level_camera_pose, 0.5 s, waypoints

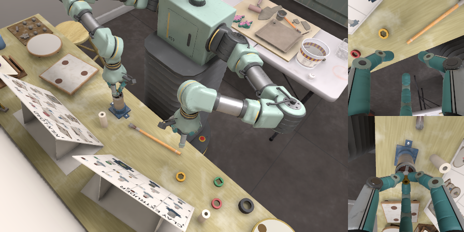R -160 841 679, 0 100 0, -88 0 -48, 9, tips 0 -12 147, 11 6 147, -11 7 147. L 113 794 450, 0 100 0, -79 0 62, 52, tips 0 34 147, 29 -17 147, -30 -17 147. Base. Camera 989, 8 83 56, 99 -10 0
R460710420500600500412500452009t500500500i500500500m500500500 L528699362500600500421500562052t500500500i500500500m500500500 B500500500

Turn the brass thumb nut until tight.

R460710420500600500421500562000t500507497i492495495m508495496 Lt500499500
